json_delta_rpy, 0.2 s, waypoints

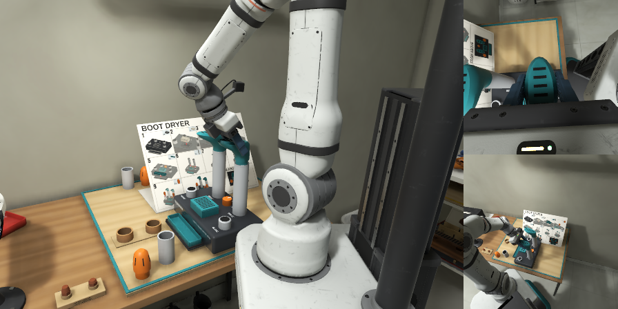R 160 -277 281, -48 -28 -83, -50 86 0, 46. Base. Camera 228 565 574, -6 -94 -35, -100 5 3

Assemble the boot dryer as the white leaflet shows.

{"arm": {"position": {"x": 0.0, "y": 0.0, "z": -5.8}, "grip": 0.31}}
